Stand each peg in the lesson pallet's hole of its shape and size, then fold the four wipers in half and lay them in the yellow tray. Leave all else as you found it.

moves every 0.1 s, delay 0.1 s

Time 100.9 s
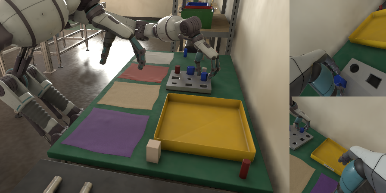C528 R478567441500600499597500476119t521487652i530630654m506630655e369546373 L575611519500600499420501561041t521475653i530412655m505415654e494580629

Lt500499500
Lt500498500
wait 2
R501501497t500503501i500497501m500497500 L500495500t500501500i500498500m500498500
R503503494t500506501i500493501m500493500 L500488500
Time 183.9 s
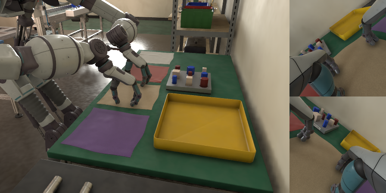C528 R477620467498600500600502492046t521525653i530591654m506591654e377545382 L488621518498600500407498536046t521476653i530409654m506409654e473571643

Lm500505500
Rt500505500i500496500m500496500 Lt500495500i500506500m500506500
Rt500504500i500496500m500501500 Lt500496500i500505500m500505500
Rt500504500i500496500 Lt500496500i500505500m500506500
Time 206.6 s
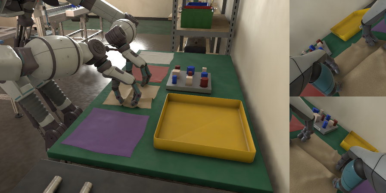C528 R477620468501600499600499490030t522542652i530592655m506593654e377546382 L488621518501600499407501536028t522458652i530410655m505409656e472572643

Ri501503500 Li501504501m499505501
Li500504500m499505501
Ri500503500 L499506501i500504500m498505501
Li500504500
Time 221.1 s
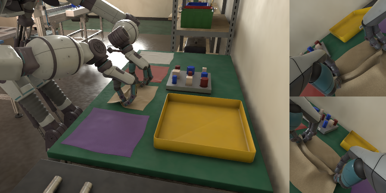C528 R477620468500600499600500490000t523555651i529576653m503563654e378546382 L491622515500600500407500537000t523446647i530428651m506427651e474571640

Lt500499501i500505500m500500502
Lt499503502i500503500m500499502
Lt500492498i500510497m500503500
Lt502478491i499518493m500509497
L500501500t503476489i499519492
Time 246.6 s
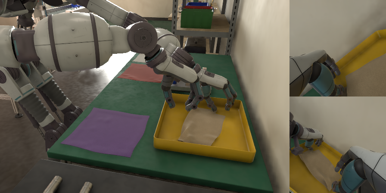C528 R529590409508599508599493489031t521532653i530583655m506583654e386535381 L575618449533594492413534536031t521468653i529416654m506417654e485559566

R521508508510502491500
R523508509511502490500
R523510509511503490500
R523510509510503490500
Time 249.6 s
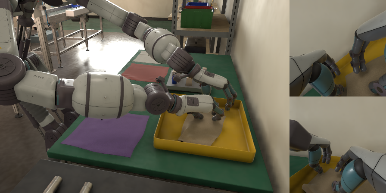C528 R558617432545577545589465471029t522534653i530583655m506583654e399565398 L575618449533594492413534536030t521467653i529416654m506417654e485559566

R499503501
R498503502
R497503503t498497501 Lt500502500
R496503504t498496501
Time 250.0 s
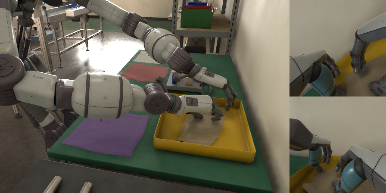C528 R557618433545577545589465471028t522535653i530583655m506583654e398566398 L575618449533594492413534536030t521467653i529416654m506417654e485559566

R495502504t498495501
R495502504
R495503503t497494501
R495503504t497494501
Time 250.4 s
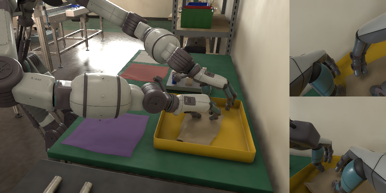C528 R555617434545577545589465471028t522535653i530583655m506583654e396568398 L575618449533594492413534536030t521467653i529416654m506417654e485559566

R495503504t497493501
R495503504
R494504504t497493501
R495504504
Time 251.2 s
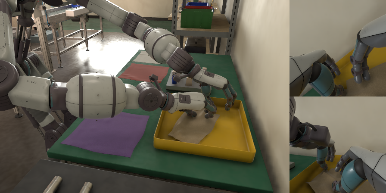C528 R552617437545577545589465471029t521534653i530583655m506583654e392570398 L575618449533594492413534536031t521468653i529416654m506417654e485559566

R499504501
hold
Rt497492501 Lt500501501
hold
R499503500
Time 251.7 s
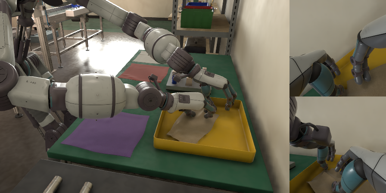C528 R552617437545577545589465471031t522532653i530583655m506583654e392570398 L575618449533594492413534536031t522468654i529416654m506417654e485559566

R499501499 L501498499
R499497498 L501495499
R499492496t497494501 L500490500
R498487494t498497501 L499486500t500499499
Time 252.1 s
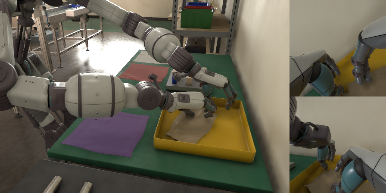C528 R551616436545577545589465471037t519526654i530583655m506583654e392569397 L575616449533594492413534536031t521468654i529416654m506417654e486559567

R497482491498500501500t501503500 L498482500
R495480488496499503500t502506499 L496480500e505491505
R494480485494498506500t502506499 L492479502500500502500e507490508
R492481482492498508500 L488479503501500504500
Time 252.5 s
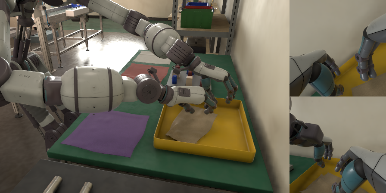C528 R549608431542581541591467474033t520530653i530583655m506583654e391562393 L574608449533594492413534536030t522467653i529416654m506417654e488555569

R490484481491498509500t501502500 L484482504502500506500
R488485480490498510500 L481484503502500507500
R488486479490498510500 L479487503502500508500
R488486479490498509500 L479489504502500508500
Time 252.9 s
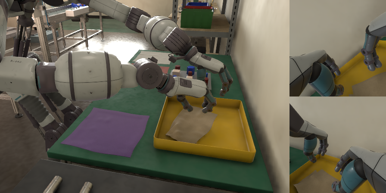C528 R544602422529591530595476480031t521532653i530583655m506583654e391552388 L566601451524597494410525536030t522467653i529416654m506417654e490553573

R489487479490498509500 L479489504502500508500e504492505
R489487479490498509500 L479489504502500508500
R489487480490498510500 L479488503502500508500
R489488480490498510500 L478490504503500508500
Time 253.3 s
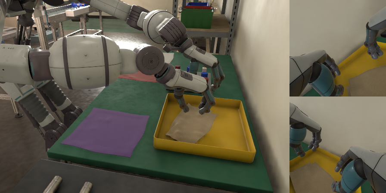C528 R538597413517597517598486485031t521532653i530583655m506583654e391545385 L556597452514599496408514537030t522467653i529416654m506417654e491551575

R490487480491498509500 L480489504502500508500
R490489481492498508500 L482490503502500507500
R491491485493498507500 L484492503502500506500
R493493488494498506500 L486493502502500505500
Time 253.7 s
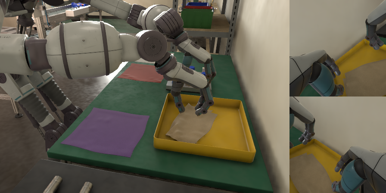C528 R534593405505600506599496489031t521532653i530583655m506583654e392540384 L548592454504600499407505537030t522467653i529416654m506417654e492550576

R496494491495499504500 L491495502501499504500e502495500
R497496493496500503500 L494496501501500503500
R498498496498500502500 L497498501501500502500
hold
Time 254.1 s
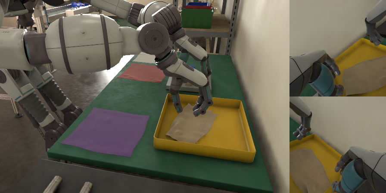C528 R532591402500600500599500490031t521532653i530583655m506583654e392538384 L545591455500600500407500537030t522467653i529416654m506417654e492549576

hold
hold
R495501500t500497500i500503500m500504500 L494501499t500505500i500496500m500496500
R489502500t500493500i500507500m500507500 L488502499t500508500i500492500m500492500
R481502499t500490500i500510500m500510500 L481503498t500511500i500490500m500489500
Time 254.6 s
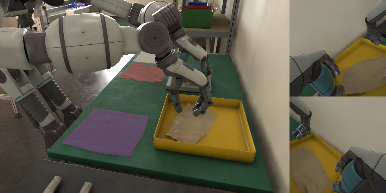C528 R531591402500600500599500490033t521531653i530585655m506585654e391537383 L543591454500600500407500537034t521469653i529414654m506415654e492549576

R475502498t500489500i500511500m500511500 L475503498t500511500i500489500m500489500
R467504498500501500500t500491500i500509500m500509500 L468504496500500500500
R462505498m500505500 L463505496m500496500e497508501
R457505497 L457506495e497508499
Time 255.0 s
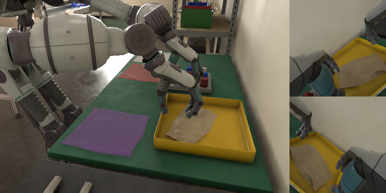C528 R519592401501600500599499489058t521519653i530597655m506597654e378535379 L532592453500600500407500537058t521481653i529403654m506403654e491553577

R455506497500501501500 L454507495e496510497
R453506497 L453507494e494512495
R454505498501501500500 L454506495e493511493
R453506497501501500500 L454506495e493511492
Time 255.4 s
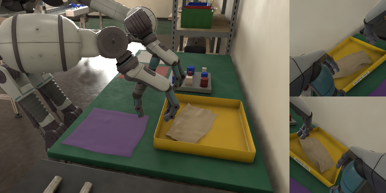C528 R500595400501600499599499488060t521518653i530598655m506598655e360527376 L513595451500600499407501537059t521482653i529402654m506402654e488558576

R453507497501501501500 L453508495e492512490
R454506497501501501500 L453507495e492511489
R454505497 L454506494e492510487
R454507498500501501500 L454508495e491512486
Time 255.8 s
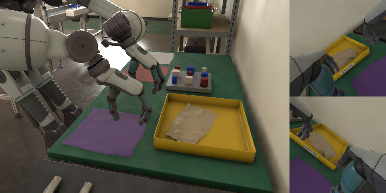C528 R481597399501600499599499486060t521518653i530598655m506598655e343516375 L494597449500600499407501537059t521482653i529402654m506402654e485562571

R455508498 L455509495500500500500e489513486
R460514498500501500500 L460514495e489513488
R467519497501501500500 L467520496e489514490
R478526499501501501500 L478526498e490514495
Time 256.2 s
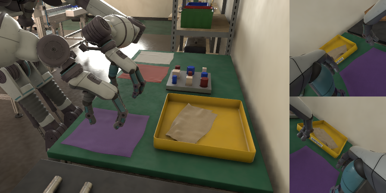C528 R463602398501600499599499485060t521518653i530598655m506598655e331506377 L476602447501600499407501536059t521482653i529402654m506402654e481568567

R490525499 L491525499
R497522500 L498522500
R500516500 L500516500
R500508500 L500508500
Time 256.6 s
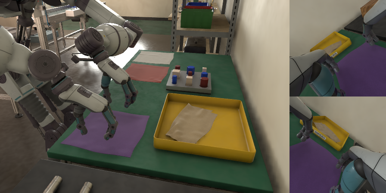C528 R459611398500600500599500484060t521518653i530598655m506598655e332507377 L472612447500600500407500536059t521482653i529402654m506402654e478573567

hold
hold
hold
R500504500 L501505499
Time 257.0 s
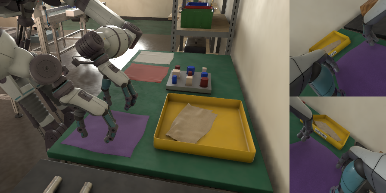C528 R459612398500600500599500484060t521518653i530598655m506598655e332508377 L471613447500600499407501536059t521482653i529402654m506402654e478573567

R500508501 L501509498
R500511501 L501512498
R501512500 L502511498
R500512500 L501511499e499501500
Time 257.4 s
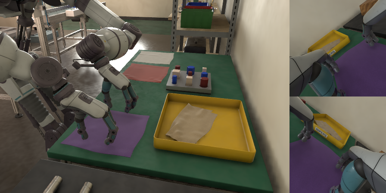C528 R459616398500600500599500484060t521518653i530598655m506598655e334509376 L472617446500600500407500537059t521482653i529402654m506402654e477574567

R500510501 L500511500
R500508500 L500509500
R500507500 L500507500
R500504500 L501504500
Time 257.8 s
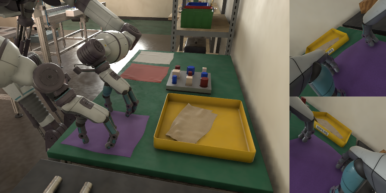C528 R459620398500600500599500484060t521518653i530598655m506598655e335511376 L472621446500600500407500537059t521482653i529402654m506402654e476575568

R500503500 L500503500
hold
L500502500
Ri500500499
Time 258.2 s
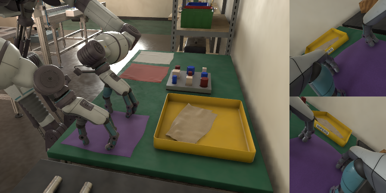C528 R459620398501600500599499484060t521518653i530598655m506598654e335511376 L472621446500600499407501537059t521482653i529402654m506402654e476575568

hold
Rt500504500i500498500m500498500 Lt500497500i500501500m500501500
R500502500t500507500i500494500m500495500 L500503500t500494500i500505500m500505500
Rt500511500i500491500m500491500 Lt500490500i500508500m500508500
Rt500511500i500489500m500488500 Lt500488500i500511500m500512500
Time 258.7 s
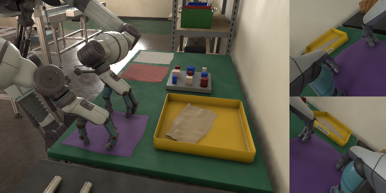C528 R459620398501600499599499484052t521522653i530594654m506595654e335511376 L472621446500600499407500537055t521480653i529406654m506404654e476576568

Rt501507499i500497500m500498500 Lt500494500i500503500m500502500
Rt502522495i500488497m500493498 Lt502479496i500511498m500505498
R500503499t504535489i499479494m500489496 Lt503464490i500520495m500509497
Rt503534488i499477493m500487496 Lt504460488i500523494m500512497
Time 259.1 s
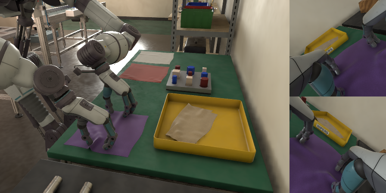C528 R459621398500600500599500484019t523543649i530579652m506587653e335512376 L472622446500600500407500537026t522462651i529419653m506413653e476576568

Rt502521492i500485496m500489497 Lt503472491i500518495m500511498
Rt500508499i500492499m500494500 Lt501490498i500508498m500508499
Rt500502501i500495500m500498501 Lt500500502i500504500m500505500
Rt499497502i500497500m500501502 Lt499506504i500502501m500502502
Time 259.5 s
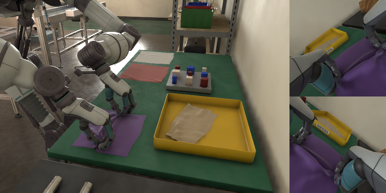C528 R459621398500600500599500484000t524554647i530573652m506576651e335511376 L472622446500600499407500537000t523442646i530430651m506425651e476576568

Rt499493503i500499501m500501502 Lt499509504i500500501m500500502
Rt499492504i500501501m500501502 Lt499510505i500499502
Rt499492504i500502502 Lt499508503m500500501
Lt500507503i500497502
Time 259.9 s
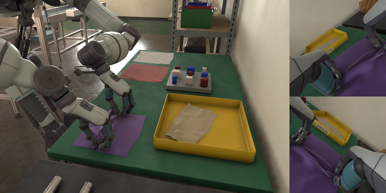C528 R459621398500600500599500484007t522547651i530573653m506576653e335511376 L472622446500600499407501537003t522451650i530430653m506425653e476576568

Rt499495502 Lt500505502m500500501
Rm500500501 Lt500504502
Lt500503501
hold
Rt499491502i500506501m500505501 Lt499508501i500493501m500495501
Rt499478503i500519502m500518502 Lt499522502i500479502m500482502
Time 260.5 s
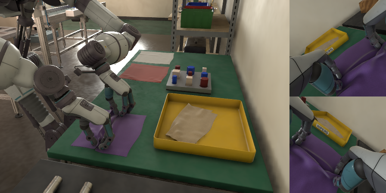C528 R459621398500600500599500484010t522546652i530575654m506576654e335511376 L472622446500600499407501537008t522455652i530428654m506425654e476576568

Rt499465501i500528501m500523501 Lt499534502i500467502m500470501
Rt500465500m500527500 Lt500534501i500469501m500475501
Rt501469499i500523498m500523499 Lt501530499i500473499m500476499
Rt501478498i500519498m500519499 Lt501524498i500486498m500483498
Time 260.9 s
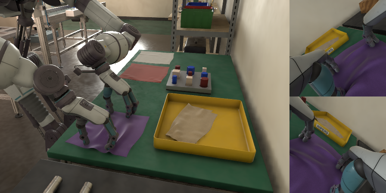C528 R459620398500600499599499484071t521510653i530601655m506603654e335511376 L472621446500600499407501536069t521485654i530394655m506397655e476576568

Rt500486498i500517498m500514499 Lt501519497i500496499
Rt500498500i500501500 Lt501516498i500503500
Rt500507501i500493501m500502500 Lt500502500m500500501
Rt500521502i500484502m500493501 Lt500484502i500509501m500506502
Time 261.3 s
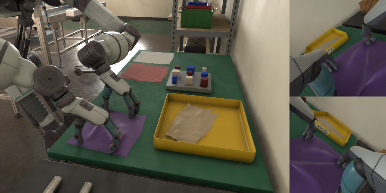C528 R459621398501600499599499484092t522500652i530612654m506613653e335511376 L472622446500600499407500536091t523500652i530390654m506386653e476576568

Rt501534499i500478500m500487500 Lt500469500i500516500m500511501
Rt502538497i500478499m500484500 Lt501460497i500521499m500515500
Rt502529496i500484498m500487499 Lt501470496i500516498m500515499
Rt501515497i500489498m500487499 Lt501482497i500511498m500514499
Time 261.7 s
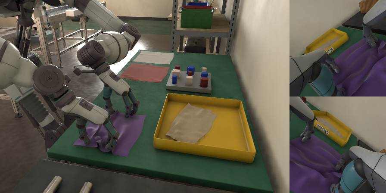C528 R459621398500600500599500484037t523536651i530589654m506598653e335511376 L472622446500600499407501537040t523464651i530410654m506398654e476576568

Rt499500500i500493499m500489500 Lt500498499i500506499m500512499
Rt499495502i500496500 Lt499505502i500502501m500509500
Rt499493502i500499501m500496501 Lt499507502i500499501m500507500
Lt499507502
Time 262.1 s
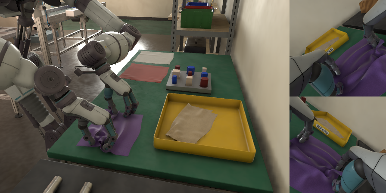C528 R459621398501600500599499484031t522535652i530586654m506587653e335511376 L472622446501600499407501537032t522464651i530415654m506408654e476576568

Ri500497500m500498501 Lt499503501m500504500
Rt500497501i500497500 Lt499503501
Ri500498500 Lt499503501
Lt499504501i500499501m500502500
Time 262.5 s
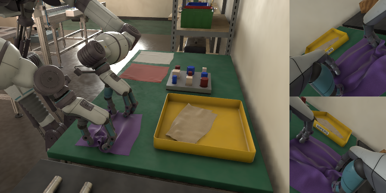C528 R459621398501600500599499484033t522533652i530585654m506586654e335511376 L472622446500600499407501536033t522466652i529414654m506410654e476576568

R499502500m500499500
R499501500t499497501 L499501500
R499499500 L499499500m500502500
R499497500 L499497500
R499494500t500499500m500499500 L500494500
R500492500500500499500t500499500i500502500m500502500 L500492501500499499500m500501500
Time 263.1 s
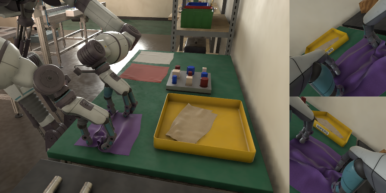C528 R459620398500600500599500484034t521530653i530584654m506585654e334511376 L472621446500600499407500537036t521469653i529414655m506412654e476575567

R500491500499500497500t500495500i500506500m500505500 L499490501500499497500t500505500i500497500m500498500
R499491501499499496500t500492500i500509500m500509500 L498490501499499496500t500508500i500493500m500494500
R499491502499499496500t500489500i500511500m500511500 L497490502499499495500t500511500i500490500m500491500e503495498
R499492503499499496500t500489500i500511500m500511500 L496492504499499495500t500512500i500489500m500489500e503495499
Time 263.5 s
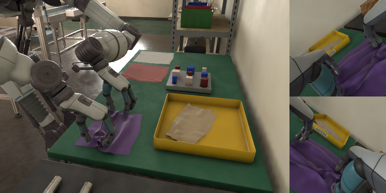C528 R459616398505600498599495485046t521525653i530591654m506591654e332508377 L472616446505600498406505535045t521475653i530409655m506408654e477574567

R499493503499499496500t500488500i500511500m500511500 L496493504500499496500t500512500i500489500m500489500
R499494504500499496500t500488500i500511500m500511500 L496495504500499497500t500512500i500489500m500489500
R500496503500499497500i500508500 L497497503500499498500t500509500i500491500m500492500
R500497502 L498498503500499498500i500495500
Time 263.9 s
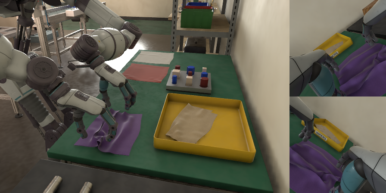C528 R459613399510599498598489486074t521511653i530605654m506605654e330506377 L470614448510599498406510534073t521489653i530395655m506395654e477573567

R500498501500500499500 L499498502
hold
hold
hold
